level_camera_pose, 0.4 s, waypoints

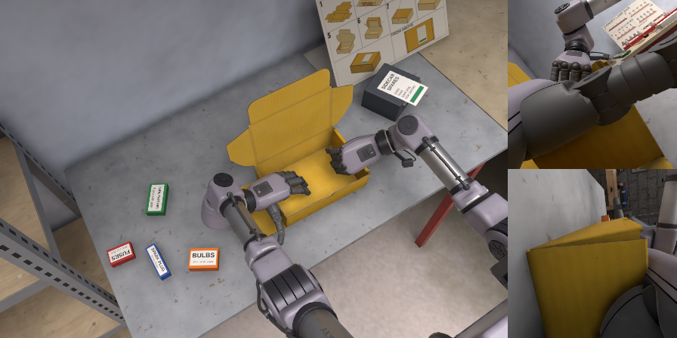R 129 1005 591, -58 70 42, -70 -17 -70, 25, tips 15 -10 122, 20 34 109, 5 25 101, -9 20 95, -29 51 107. L 17 1026 496, 45 86 23, -76 50 -42, 81, tips 118 7 27, 24 -91 126, 5 -88 125, -14 -84 122, -37 -92 108. Base. Camera 1028, -7 86 50, 100 8 0
R532751398442570542430483430025t500500500i500500500m500500500r500500500l500500500 L504756374545586523424550458081t500500500i500500500m500500500r500500500l500500500 B500500500

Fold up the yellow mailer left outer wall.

R532755396438566543431481430023t500501500m500501500r500494492l500500501 L505759373545587522424550458081t500501501m500500499l499500500
